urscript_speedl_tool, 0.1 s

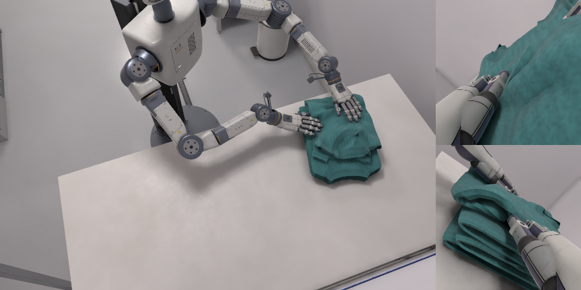R 302 1317 757, 38 92 -4, 92 -38 -10, 29, tips 55 104 74, 27 143 98, 5 153 102, -17 144 98, -40 123 85. L 495 1316 839, 17 92 -35, -38 39 84, 29, tips 56 -104 74, 27 -143 98, 4 -153 102, -18 -144 98, -40 -123 85. Base. Camera 1333, -3 89 46, 100 4 0

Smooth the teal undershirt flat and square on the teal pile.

speedl(in_tool([-0.004, 0.009, -0.023, -0.09, 0.02, -0.02]), a=5) # right
rq_move(221) # right
set_thumb([0.000, 0.000, 0.000]) # right
set_index([0.000, 0.000, 0.000]) # right
set_middle([0.000, 0.000, 0.000]) # right
set_ring([0.000, 0.000, 0.000]) # right
set_little([0.000, 0.000, 0.000]) # right
speedl(in_tool([0.016, -0.006, -0.019, 0.07, 0.06, 0.04]), a=5) # left
rq_move(219) # left
set_thumb([0.000, 0.000, 0.000]) # left
set_index([0.000, 0.000, 0.000]) # left
set_middle([0.000, 0.000, 0.000]) # left
set_ring([0.000, 0.000, 0.000]) # left
set_little([0.000, 0.000, 0.000]) # left
set_base([0.000, 0.000, 0.00])
